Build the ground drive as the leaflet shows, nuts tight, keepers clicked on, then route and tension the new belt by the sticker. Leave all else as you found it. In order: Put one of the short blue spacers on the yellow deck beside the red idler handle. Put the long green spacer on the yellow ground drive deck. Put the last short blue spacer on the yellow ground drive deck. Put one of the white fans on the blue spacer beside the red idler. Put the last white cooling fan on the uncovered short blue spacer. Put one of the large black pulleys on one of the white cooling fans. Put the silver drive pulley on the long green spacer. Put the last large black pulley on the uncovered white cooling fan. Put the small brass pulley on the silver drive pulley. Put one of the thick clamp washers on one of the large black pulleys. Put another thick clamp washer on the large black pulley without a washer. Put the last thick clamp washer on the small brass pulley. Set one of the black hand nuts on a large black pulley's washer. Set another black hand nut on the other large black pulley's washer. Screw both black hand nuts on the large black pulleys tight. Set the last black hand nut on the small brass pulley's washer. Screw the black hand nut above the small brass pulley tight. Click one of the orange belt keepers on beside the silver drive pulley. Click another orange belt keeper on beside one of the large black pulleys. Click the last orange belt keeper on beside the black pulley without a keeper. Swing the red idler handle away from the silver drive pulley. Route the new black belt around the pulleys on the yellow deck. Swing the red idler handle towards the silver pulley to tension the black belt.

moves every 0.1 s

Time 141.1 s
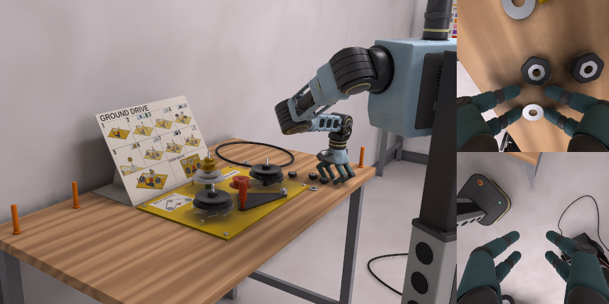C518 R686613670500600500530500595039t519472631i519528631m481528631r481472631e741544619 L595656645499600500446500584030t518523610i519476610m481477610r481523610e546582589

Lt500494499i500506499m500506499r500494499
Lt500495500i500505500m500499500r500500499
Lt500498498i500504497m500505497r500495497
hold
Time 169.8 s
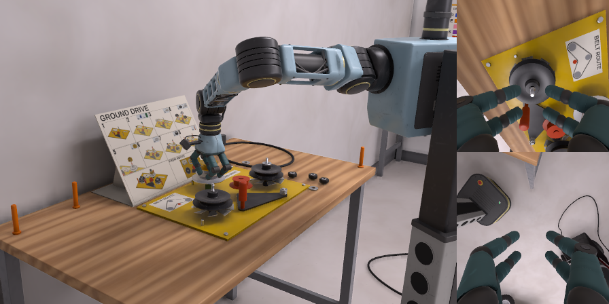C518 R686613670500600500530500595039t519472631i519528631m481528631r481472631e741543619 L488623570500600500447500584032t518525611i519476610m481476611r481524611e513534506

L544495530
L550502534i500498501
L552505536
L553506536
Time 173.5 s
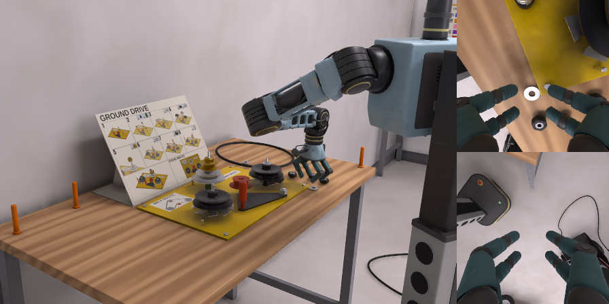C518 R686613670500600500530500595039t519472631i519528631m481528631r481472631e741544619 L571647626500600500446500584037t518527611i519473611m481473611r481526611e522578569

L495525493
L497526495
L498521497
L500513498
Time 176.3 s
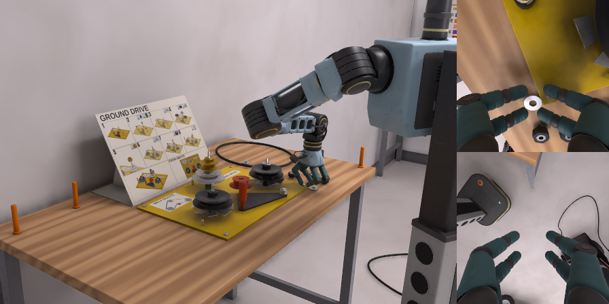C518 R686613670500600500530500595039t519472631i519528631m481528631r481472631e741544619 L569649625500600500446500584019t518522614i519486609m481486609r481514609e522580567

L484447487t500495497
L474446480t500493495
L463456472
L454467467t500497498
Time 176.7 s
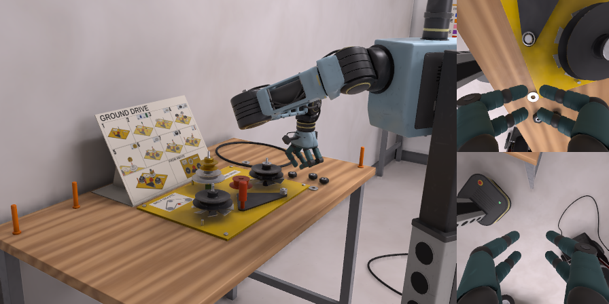C518 R687613670500600500530500595039t519472631i519528631m481528631r481472631e741544619 L562634620500600501446500584013t518516610i519486609m481486609r481514609e513571560

L448479463t500498499
L445487461t500499499
L444491459
L444493459
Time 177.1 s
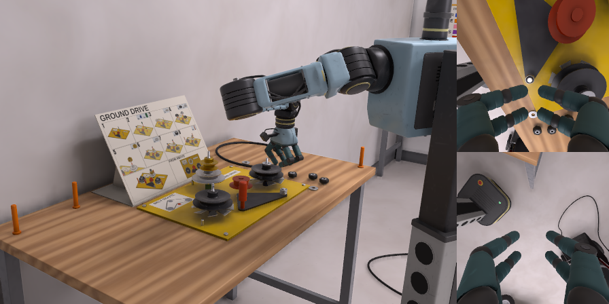C518 R686613670500600500530500595039t519472631i519528631m481528631r481472631e741544619 L541628606500600500446500584012t518514609i519486609m481486609r481514609e506561541

L444494459
L444494460
L444494460
L445493461
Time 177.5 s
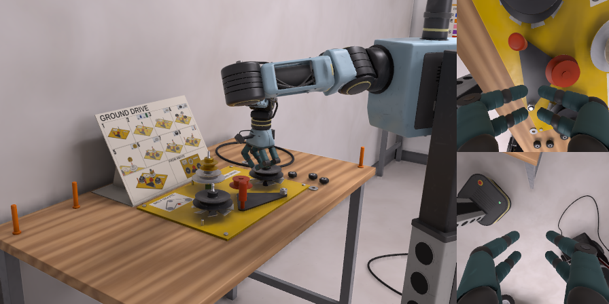C518 R686613670500600500530500595039t519472631i519528631m481528631r481472631e741544619 L522626593501600500446500584012t518514609i519486609m481486609r481514609e506549523

L445493461
L445493460
L445494460
L445494460e513480476
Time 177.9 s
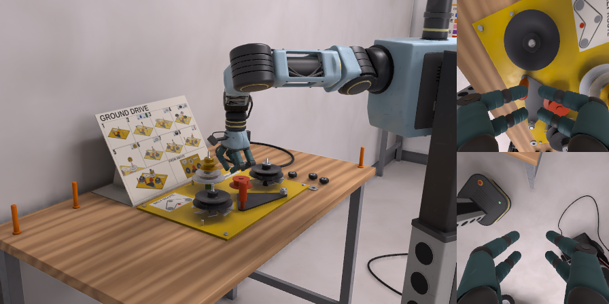C518 R686613670500600500530500595039t519472631i519528631m481528631r481472631e741544619 L502624580501600500446500584012t518514609i519486609m481486609r481514609e510538511

L446495461e511487482
L449498464
L462505472
L477513482
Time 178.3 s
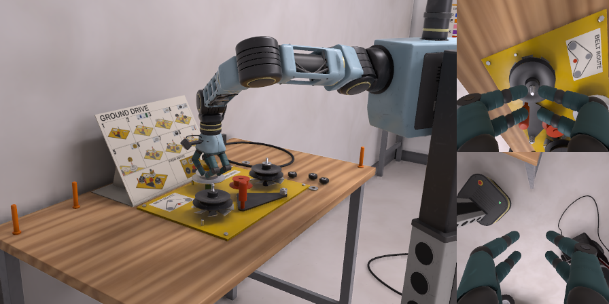C518 R686613670500600500530500595039t519472631i519528631m481528631r481472631e741544619 L487623569501600500446500584012t518514609i519486609m481486609r481514609e513534506

L490513492
L497508497
hold
hold
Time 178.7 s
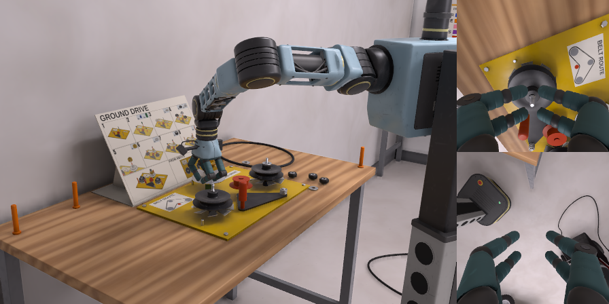C518 R686613670500600500530500595039t519472631i519528631m481528631r481472631e741544619 L484627568500600500446500584012t518514609i519486609m481486609r481514609e512535507

hold
hold
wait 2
L502499500
hold
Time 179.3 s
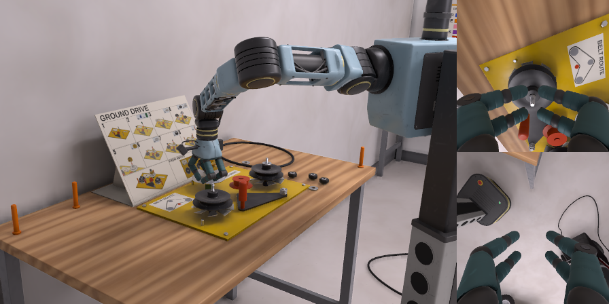C518 R686613670500600500530500595039t519472631i519528631m481528631r481472631e741544619 L485627568500600500446500584012t518514609i519486609m481486609r481514609e512535507

hold
hold
L502493500t500503500i500497500m500496500r500504500
L505486503t500513502i500487502m500487502r500513502
L517484511
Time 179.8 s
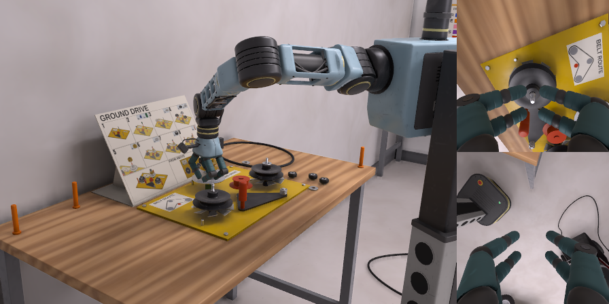C518 R686613670500600500530500595039t519472631i519528631m481528631r481472631e741544619 L485625568500600500446500584019t518518609i519483610m481482610r481517610e513534506

L531488521
L544495529
L550502534
L553506536
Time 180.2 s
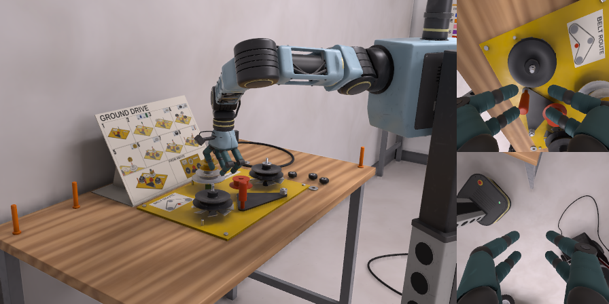C518 R686613670500600500530500595039t519472631i519528631m481528631r481472631e741544619 L498622577500600500446500584037t518527611i519473611m481474611r481526611e511536508

L553507536
L554507536
L554507536
L554506536
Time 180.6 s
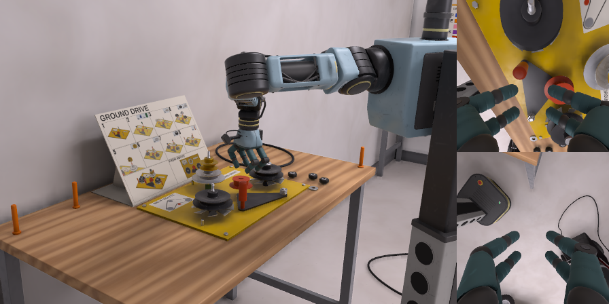C518 R686613670500600500530500595039t519472631i519528631m481528631r481472631e741544619 L517625589500600500446500584037t518527611i519473611m481473611r481526611e507544518

L554507536
L554507536e495533547
L553507536
L553506536
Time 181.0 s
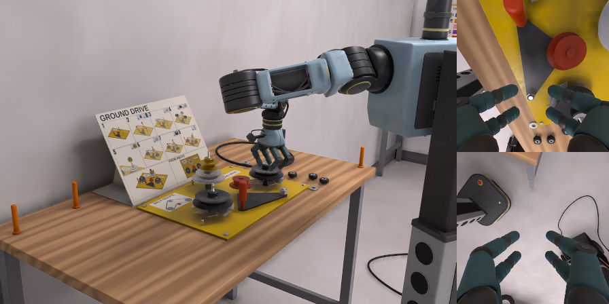C518 R686613670500600500530500595039t519472631i519528631m481528631r481472631e741543619 L533627600500600500446500584037t518527611i519473611m481473611r481526611e505556533

L553507536500501500500
L554507536
L554507536
L553508535
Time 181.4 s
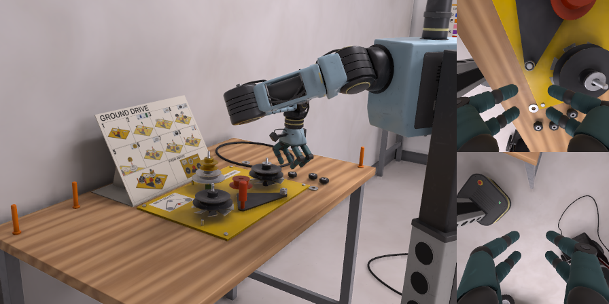C518 R686613670500600500530500595039t519472631i519528631m481528631r481472631e741543619 L554630614500600499446501584037t518527611i519473611m481473611r481526611e510567553

L551512534
L543523528
L533533522
L520535512
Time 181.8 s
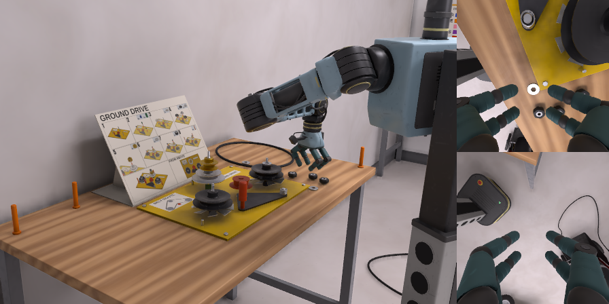C518 R686613670500600500530500595039t519472631i519528631m481528631r481472631e741543619 L568635624500600499446501584037t518527611i519473611m481473611r481526611e519576568

L509529505
L502518500
hold
L499503498
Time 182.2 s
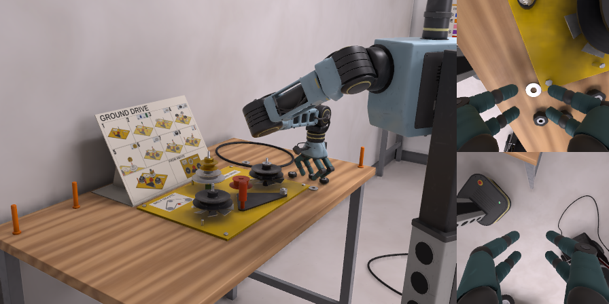C518 R686613670500600500530500595039t519472631i519528631m481528631r481472631e741543619 L572645626500600499447501584037t518527611i519473611m481473611r481526611e522579569

hold
hold
hold
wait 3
L498499498
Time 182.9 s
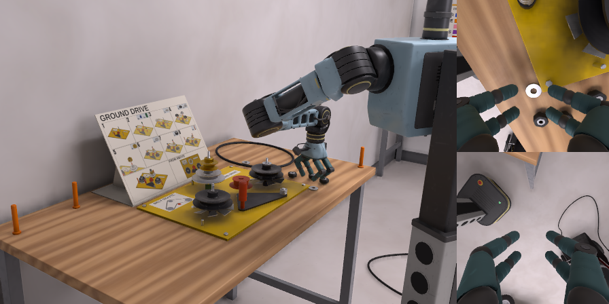C518 R686613670500600500530500595039t519472631i519528631m481528631r481472631e741543619 L572645626500600499446500584037t518527611i519473611m481473611r481526611e522579569

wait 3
L500500499
hold
L500501499
L498505498501500500500
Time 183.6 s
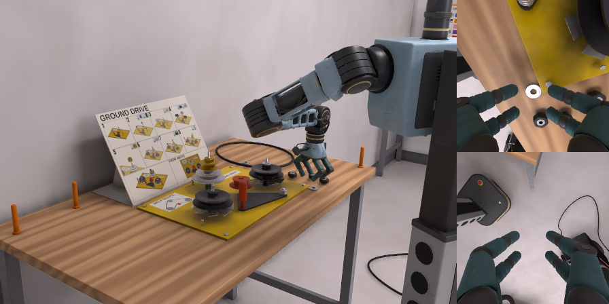C518 R686613670500600500530500595039t519472631i519528631m481528631r481472631e741543619 L572645626500600499446500584037t518527611i519473611m481473611r481526611e522579569

L496512497
L495520496
L496525496
L498525497
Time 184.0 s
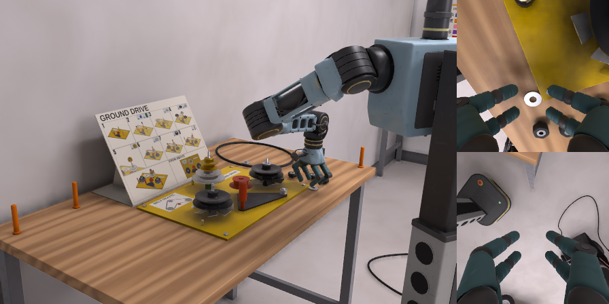C518 R686613670500600500530500595039t519472631i519528631m481528631r481472631e741543619 L570651625500600500447500584037t518527611i519473611m481473611r481526611e522581567

L499521498e502504500
L499513499
L500509497500500499500t500496499i500504498m500503498r500496499
L500509497t500489500i500510498m500510498r500489500
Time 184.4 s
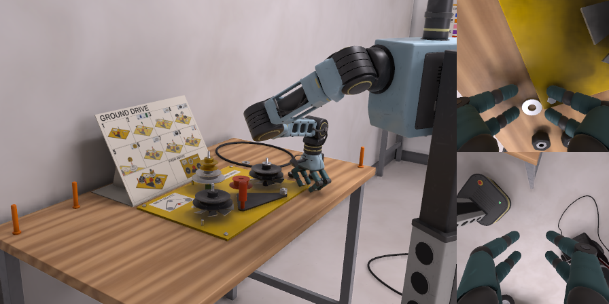C518 R686613670500600500530500595039t519472631i519528631m481528631r481472631e741544619 L570654626499600502446498584035t518525609i519474611m481474611r481524609e523581568

Li500510498
Lt500496501i500506499m500506499r500496501
Lt500498502i500506500m500501499r500497502
Lt500500501i500504497m500505496r500498499
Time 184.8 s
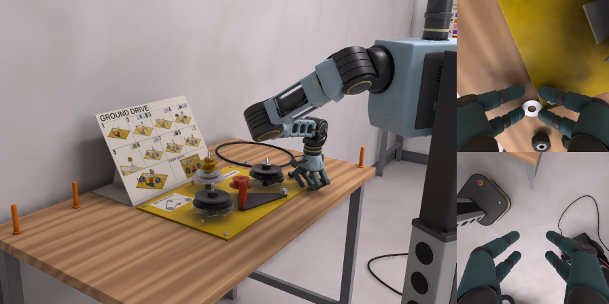C518 R687613670500600500530500595039t519472631i519528631m481528631r481472631e741544619 L570655626500600501447499585016t518515606i519483609m481481610r481515607e523581568

Lt501499501i500505497m500506497r500497499
Lt501498500i500504496m500508496r500497498
Li500504498r500497498
Lt500497500m500508495r500497498
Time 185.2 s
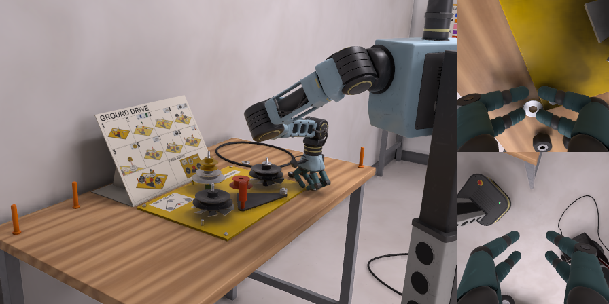C518 R687613670500600500530500595039t519472631i519528631m481528631r481472631e741544619 L570655625499600501447499585009t519513606i519488606m481483609r481512606e523581568

Lt500497500i500503499m500509496r500497499
Lt500497500i500503499m500509495r500496499
Lt500497500i500504499m500510495r500496499
Lt500504504i500496504m500502501r500505504
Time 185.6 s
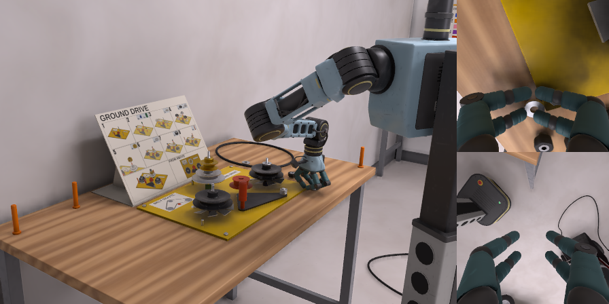C518 R687613670500600500530500595039t519472631i519528631m481528631r481472631e741544619 L571655625500600500447499585002t519510605i519491605m481484608r481508605e523581568

Lt500506505m500502501
Lt500507506m500502501
Lt500508507
L499500500500500500500t499509507m500502500
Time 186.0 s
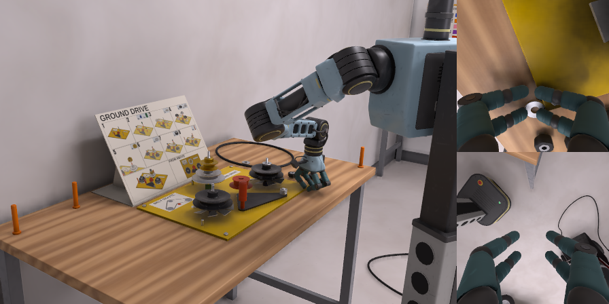C518 R687613670500600500530500595039t519472631i519528631m481528631r481472631e741544619 L571655625500600500447499585006t520510605i519487609m481485610r481513608e523581568

Lt499510508m500502500
Lt499511508r500501501
Lt501510507m500503499
Lt500509507
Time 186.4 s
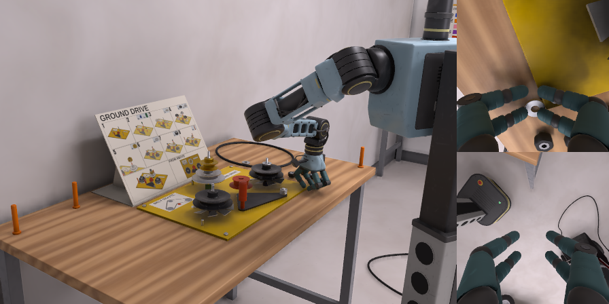C518 R686613670500600500530500595039t519472631i519528631m481528631r481472631e741544619 L571655625499600500447499585011t518514608i519487609m481485610r481514609e523581568

Lm500503498
hold
L497501500t500508506
L497494500m500502498
